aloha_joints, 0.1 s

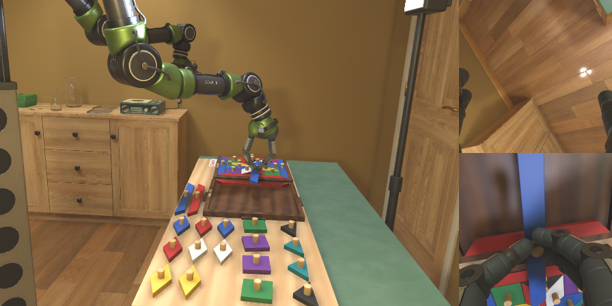R joints 9 7 79 -24 -62 -132, 530 -320 94, -7 9 -99, -64 76 11, 3, tips 0 -11 145, 12 5 145, -12 12 147. L joints 0 37 61 0 -110 0, 727 221 255, 48 0 -88, -88 0 -48, 126, tips 0 75 145, 12 -74 147, -12 -74 147. Torso joints 831. Base. Camera -350 -1049 427, 70 67 -25, 70 -71 4
[0.000, 0.642, 1.073, 0.001, -1.913, -0.001, 1.00, 0.000, 0.075, 0.145, 0.012, -0.074, 0.147, -0.012, -0.074, 0.147, 0.157, 0.122, 1.382, -0.420, -1.075, -2.303, 0.02, 0.000, -0.011, 0.145, 0.012, 0.005, 0.145, -0.012, 0.012, 0.147, 0.831, 0.000, 0.000, 0.000]

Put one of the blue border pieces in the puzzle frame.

[0.000, 0.642, 1.073, 0.000, -1.913, 0.000, 1.00, 0.000, 0.075, 0.145, 0.012, -0.074, 0.147, -0.012, -0.074, 0.147, 0.327, 0.165, 1.323, -0.346, -0.991, -2.487, 0.00, 0.000, -0.008, 0.143, 0.012, 0.006, 0.145, -0.012, 0.006, 0.144, 0.831, 0.000, 0.000, 0.000]
